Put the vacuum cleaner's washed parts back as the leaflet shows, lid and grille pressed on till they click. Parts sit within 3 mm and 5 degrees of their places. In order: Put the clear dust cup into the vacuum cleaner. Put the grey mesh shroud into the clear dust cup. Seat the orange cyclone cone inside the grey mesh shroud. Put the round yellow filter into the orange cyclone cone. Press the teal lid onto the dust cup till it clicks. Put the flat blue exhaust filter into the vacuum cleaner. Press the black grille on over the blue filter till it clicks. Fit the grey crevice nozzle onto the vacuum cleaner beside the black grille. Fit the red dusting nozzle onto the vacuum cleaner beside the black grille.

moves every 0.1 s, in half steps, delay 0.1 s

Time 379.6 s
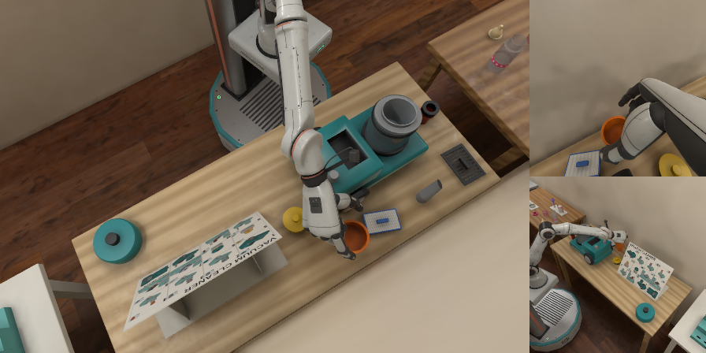C571 R553742299562577486476501403076t521500677i521633678m509561605r486557594l470555584e508663441

R500520500
R501506504499502498500
hold
hold
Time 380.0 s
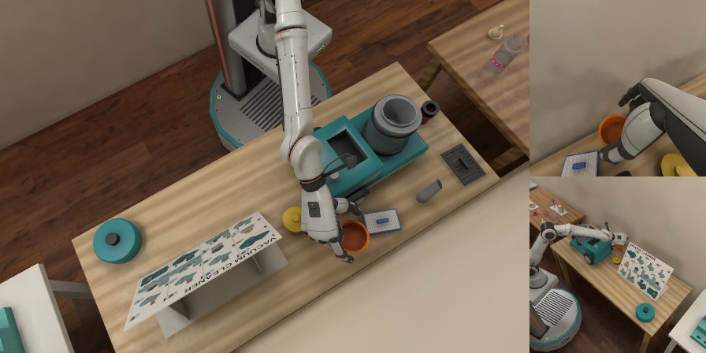C571 R553746298562577485475501403076t521500677i521633678m509561605r486557594l470555584e508665439

hold
hold
hold
R501496504
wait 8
R499508504
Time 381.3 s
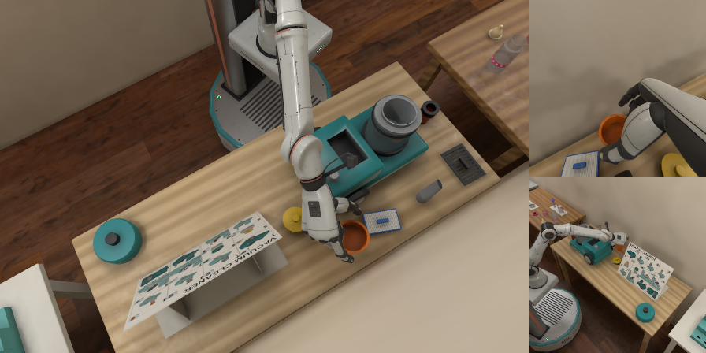C571 R553746298562577485475501403076t521500677i521633678m509561605r486557594l470555584e508665439

R499520504
R501526504
R501524504
R501518504
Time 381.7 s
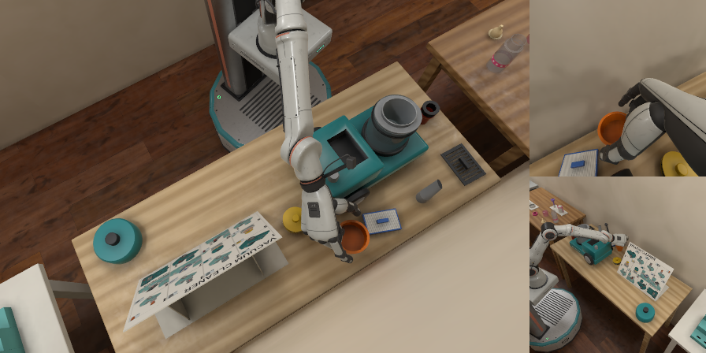C571 R553750299562577485476501403076t521500677i521633678m509561605r486557594l470555584e508666438

R499512504
R501504502
R501500502
hold
